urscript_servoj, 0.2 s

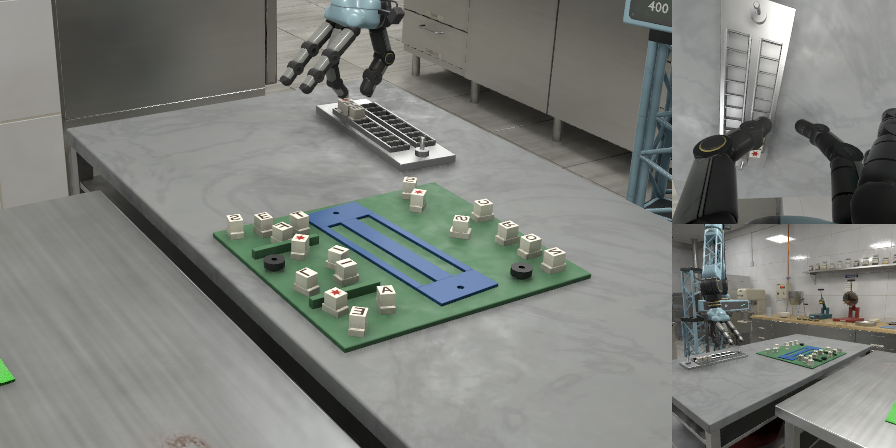R joints 48 40 -5 113 21 26 -57, 466 -465 107, 11 2 -99, 97 -22 11, 30, tips 0 -28 176, 30 124 158, 0 25 178, -30 124 158. Torso joints 653. Camera 1883 733 702, -68 -60 -42, -66 75 2
servoj([0.8339, 0.6938, -0.0812, 1.9706, 0.3615, 0.4494, -0.9956])
rq_move(205)
set_thumb([0.000, -0.028, 0.176])
set_index([0.030, 0.124, 0.158])
set_middle([0.000, 0.025, 0.178])
set_ring([-0.030, 0.124, 0.158])
set_torso([0.653])

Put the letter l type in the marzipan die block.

servoj([0.7563, 0.7064, -0.0482, 1.9375, 0.3079, 0.4683, -1.0165])
rq_move(204)
set_index([0.030, 0.124, 0.157])
set_ring([-0.030, 0.124, 0.157])
